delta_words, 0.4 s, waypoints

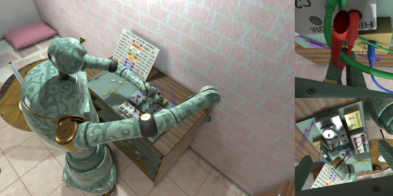R 248 771 557, -27 92 28, -73 0 -68, 110. L 180 1069 869, 60 77 22, -34 -1 94, 10. Base. Camera 1948, 6 77 63, 100 -7 0

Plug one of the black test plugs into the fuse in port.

R right 0 L down 4 tipaway 0 close 9 B500500500
